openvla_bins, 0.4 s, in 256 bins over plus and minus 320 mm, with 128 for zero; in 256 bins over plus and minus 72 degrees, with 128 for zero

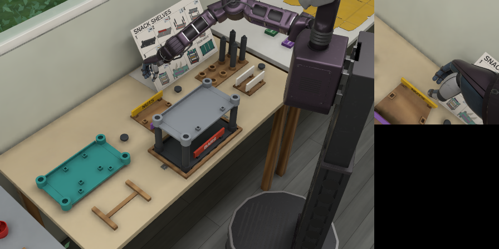R -148 -188 1904, -10 79 61, -81 -42 41, 22, tips 12 22 104, 18 57 105, 3 57 105, -10 57 102, -23 59 92. Base. Camera 1405, 1 -70 -71

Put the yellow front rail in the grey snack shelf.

128 137 137 128 128 128 69 128 128 128 128 128 128 128 128 128 128 128 128 128 128 128 128 128 128
